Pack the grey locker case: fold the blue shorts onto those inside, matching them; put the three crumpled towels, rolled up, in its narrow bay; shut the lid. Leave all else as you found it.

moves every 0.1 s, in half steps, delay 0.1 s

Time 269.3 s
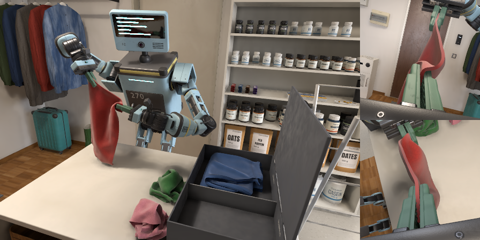C520 R400557531553581474457499410003e334517614 L426579521407472522524499597003e537614553

R516492511506494511500e515494489 L504512520503506516500
R516494510506494511500e517494486 L504512520503506516500
R516494510505494509500e515496487 L504512518503504516500
R516494510505496509500e513496489 L505512515503504516510
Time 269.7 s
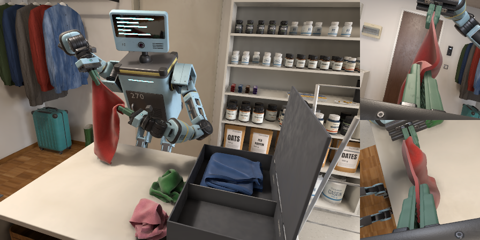C520 R404556534547586480460500408003e338516612 L428583525412460525527499596003e534623558

L503508510503504510507
hold
hold
L498502501500500500510
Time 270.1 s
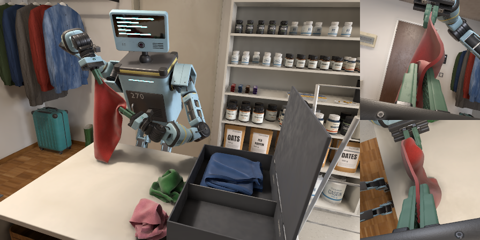C520 R406555535543588482461500408003e340515610 L428584527416453526529500596009e532627562

L501500502
hold
L500500500
L500500500500500500510
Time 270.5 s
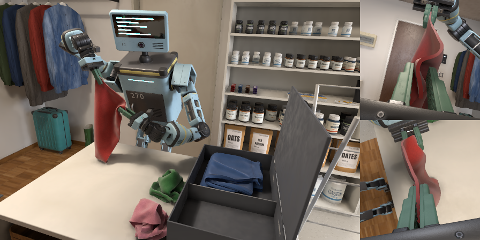C520 R406555535544588482461500408003e340515610 L428584527416453526529500596019e532627562

L500500500
hold
hold
hold
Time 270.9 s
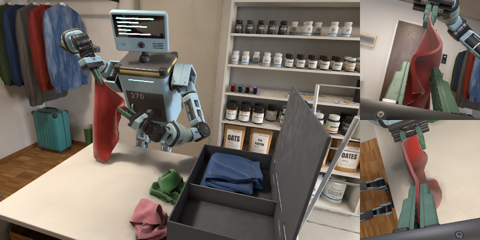C520 R406555535544588482461500408003e340515610 L428584527416453526529500596029e532627562

hold
hold
hold
hold
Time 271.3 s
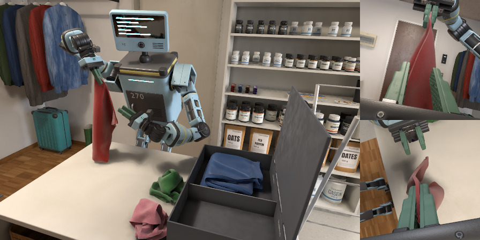C520 R406555535544588482461500408003e340515610 L428584527416453526529500596029e532627562

hold
hold
hold
hold
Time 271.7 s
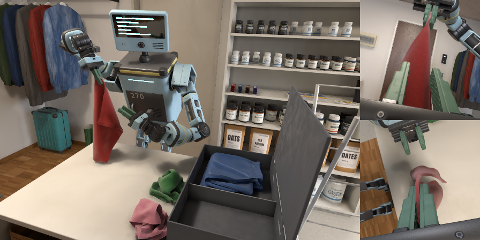C520 R406555535544588482461500408003e340515610 L428584527416453526529500596029e532627562

hold
hold
hold
hold
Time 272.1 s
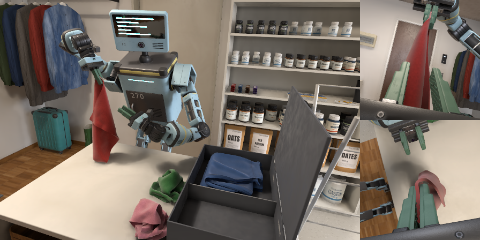C520 R406555535544588482461500408003e340515610 L428584527416453526529500596029e532627562

hold
hold
hold
hold
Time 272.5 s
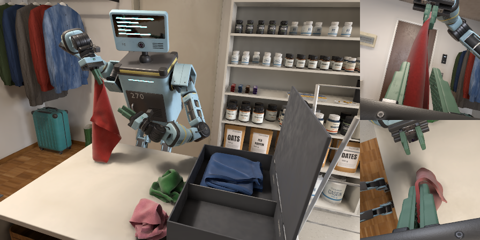C520 R406555535544588482461500408003e340515610 L428584527416453526529500596029e532627562

hold
hold
hold
hold
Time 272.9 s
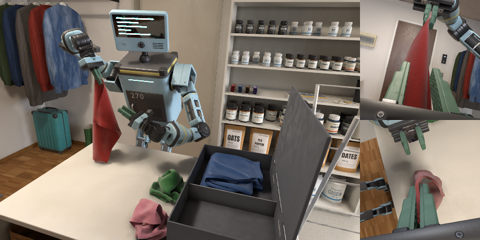C520 R406555535544588482461500408003e340515610 L428584527416453526529500596029e532627562

hold
hold
hold
hold
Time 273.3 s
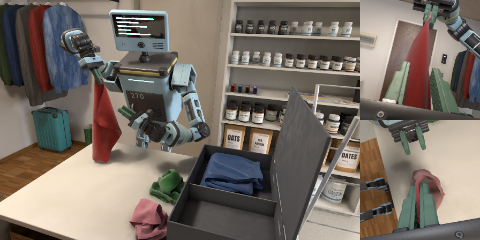C520 R406555535544588482461500408003e340515610 L428584527416453526529500596029e532627562

hold
hold
hold
hold
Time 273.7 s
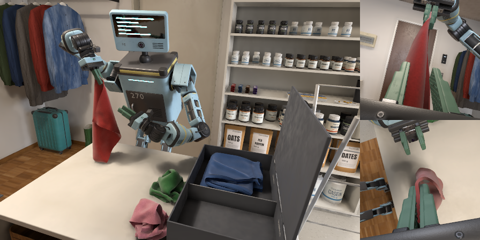C520 R406555535544588482461500408003e340515610 L428584527416453526529500596029e532627562

hold
hold
hold
hold
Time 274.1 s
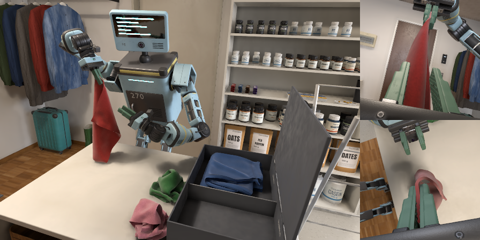C520 R406555535544588482461500408003e340515610 L428584527416453526529500596029e532627562

hold
hold
hold
hold
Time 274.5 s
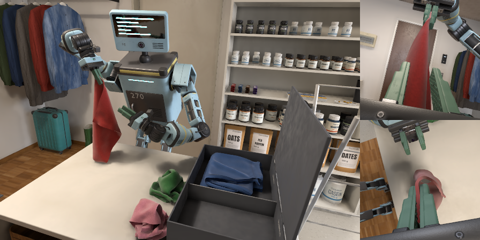C520 R406555535544588482461500408003e340515610 L428584527416453526529500596029e532627562

hold
hold
hold
L501498502501502504500
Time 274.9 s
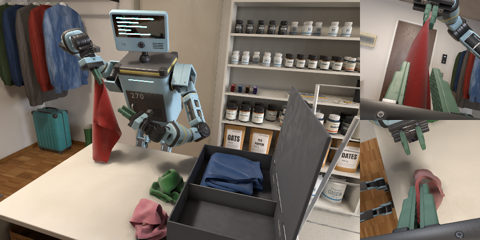C520 R406555535544588482461500408003e340515610 L428584527416453526529500596029e532627562

L503494503503506510500
L503494503504510511500
L503492503504510513503
L503490503506510513500
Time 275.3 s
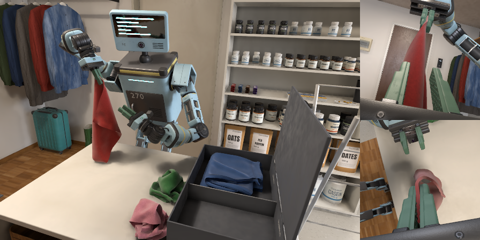C520 R406555535544588482461500408003e340515610 L429583528419448528533500594029e529628562

L504492505507510515500
L506492504505510515500
L506492504505512515500
L503492503506512513500
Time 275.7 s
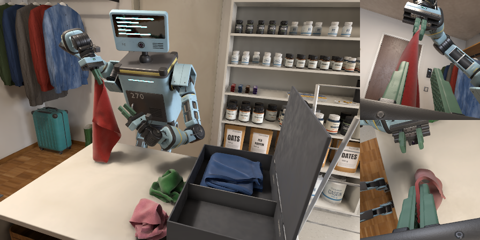C520 R406555535544588482461500408003e340515610 L430581529428439532540499591032e524630563

L503492503506510513500
L503492503504508513500e483502499
L503494503504508511500
hold
